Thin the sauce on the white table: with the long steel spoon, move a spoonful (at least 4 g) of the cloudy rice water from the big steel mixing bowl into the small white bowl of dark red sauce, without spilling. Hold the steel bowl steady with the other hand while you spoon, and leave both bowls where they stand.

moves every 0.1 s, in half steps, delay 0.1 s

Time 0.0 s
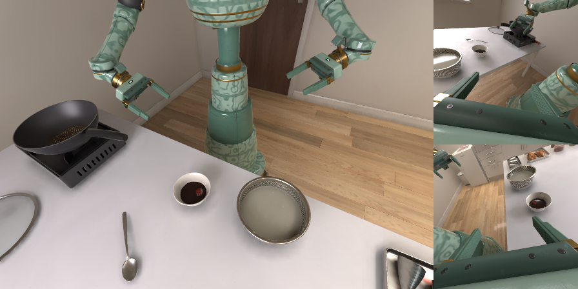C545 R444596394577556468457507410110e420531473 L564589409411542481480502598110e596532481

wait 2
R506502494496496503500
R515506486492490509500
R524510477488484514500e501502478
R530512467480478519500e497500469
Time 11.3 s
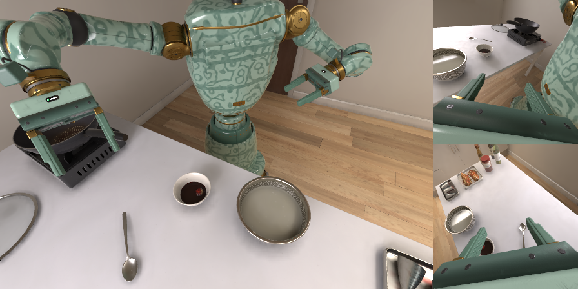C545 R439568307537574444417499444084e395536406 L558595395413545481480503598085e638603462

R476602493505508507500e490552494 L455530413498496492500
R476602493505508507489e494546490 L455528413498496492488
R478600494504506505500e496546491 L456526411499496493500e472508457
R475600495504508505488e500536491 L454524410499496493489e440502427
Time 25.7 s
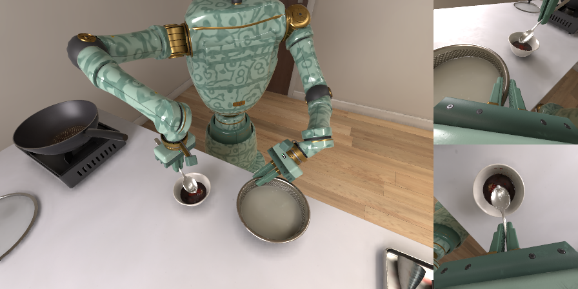C545 R463623347485599507435495425006e416544382 L524632339422557475476508597014e594610419

hold
hold
hold
hold
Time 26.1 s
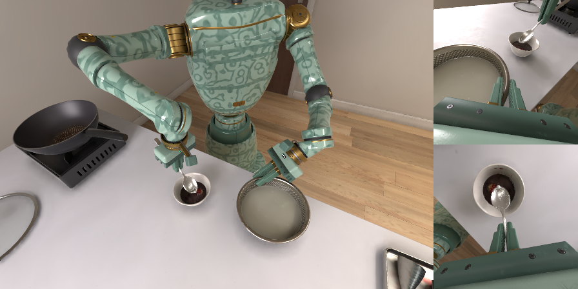C545 R463623347485599507435495425006e416544382 L524632339422557475476508597014e594610419

hold
hold
hold
hold
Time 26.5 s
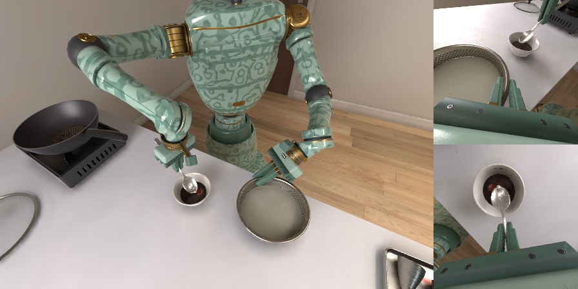C545 R463623347485599507435495425006e416544382 L524632339422557475476508597014e594610419

hold
hold
hold
hold
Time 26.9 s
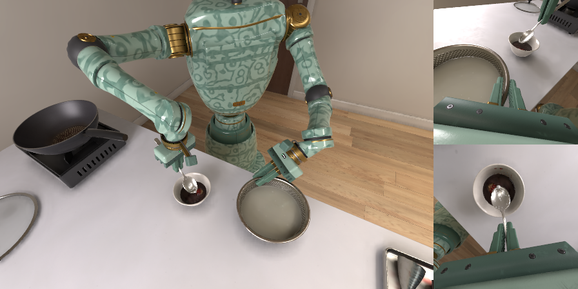C545 R463623347485599507435495425006e416544382 L524632339422557475476508597014e594610419

hold
hold
hold
hold
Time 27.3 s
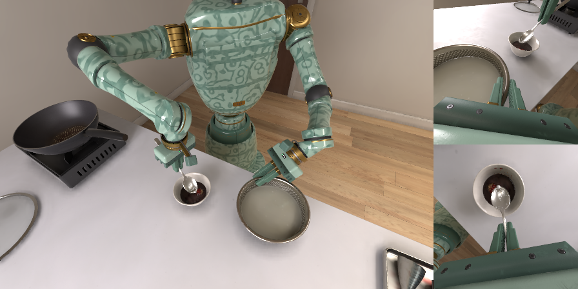C545 R463623347485599507435495425006e416544382 L524632339422557475476508597014e594610419

hold
hold
hold
hold
